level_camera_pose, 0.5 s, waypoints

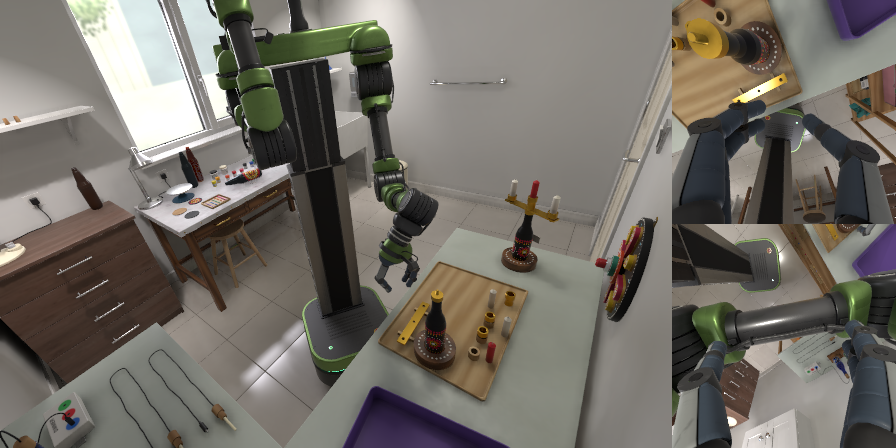R -242 114 903, 0 100 0, 28 0 -96, 126, tips 0 -75 146, 12 74 147, -12 74 147. L 91 625 652, 2 100 0, -93 2 -36, 40, tips 0 29 145, 12 -28 147, -12 -28 147. Base. Camera 1662, -7 53 85, 99 13 0
R439528476500600500528500404126t500500500i500500500m500500500 L523656413502600500407502464040t500500500i500500500m500500500 B500500500

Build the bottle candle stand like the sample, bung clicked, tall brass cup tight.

L532691431502600499404502527040i500501500m500501500
